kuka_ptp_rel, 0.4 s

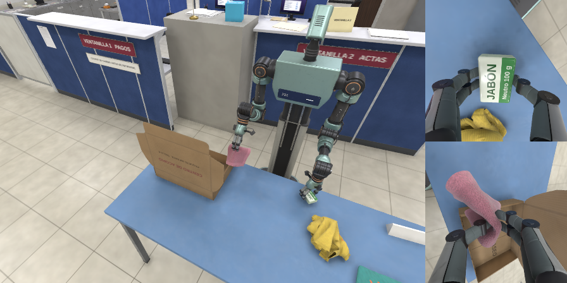R joints -5 -1 137 -1 -103 -1, 437 -236 236, 47 0 -88, 88 0 47, 2, tips 0 -13 144, 12 6 146, -12 8 146. L joints 0 -3 98 -3 -98 -48, 417 219 36, 0 0 -100, -68 73 0, 50, tips 0 34 146, 12 -33 147, -12 -33 147. Torso joints 829. Base. Camera 1311 75 1122, -66 -35 -67, -45 89 -2

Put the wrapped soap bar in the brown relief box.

R: PTP_REL {A1 0.03, A2 -0.13, A3 -0.02, A4 -0.12, A5 -0.01, A6 -0.11}
R: GRIP(0.0)
L: PTP_REL {A1 0.17, A2 0.09, A3 7.90, A4 0.45, A5 -6.92, A6 7.84}
L: GRIP(34.9)
